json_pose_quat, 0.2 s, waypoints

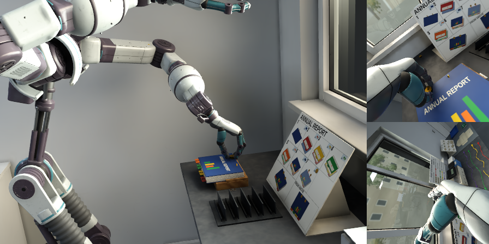R 626 -441 737, 95 30 -1, 27 -87 -41, 119, tips 21 -14 152, 30 130 154, 6 130 155. L 676 38 80, 0 0 -100, -100 10 0, 15, tips 23 -40 153, 36 -75 155, 8 -75 154. Base. Camera 396 -1630 740, 5 96 -28, 99 -9 -10
{"right": {"position": [0.626, -0.441, 0.737], "rotation": [0.250, -0.709, 0.042, -0.658], "gripper": 0.119, "thumb": [0.021, -0.014, 0.152], "index": [0.030, 0.130, 0.154], "middle": [0.006, 0.130, 0.155]}, "left": {"position": [0.676, 0.038, 0.080], "rotation": [0.001, 0.672, -0.741, 0.000], "gripper": 0.015, "thumb": [0.023, -0.040, 0.153], "index": [0.036, -0.075, 0.155], "middle": [0.008, -0.075, 0.154]}, "base": [0.000, 0.000, 0.000]}

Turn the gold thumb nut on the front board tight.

{"right": {"position": [0.625, -0.440, 0.738], "rotation": [0.249, -0.709, 0.040, -0.658]}, "left": {"position": [0.677, 0.038, 0.082], "rotation": [0.000, 0.704, -0.710, 0.002], "gripper": 0.016, "thumb": [0.022, -0.039, 0.152], "index": [0.035, -0.076, 0.155]}}
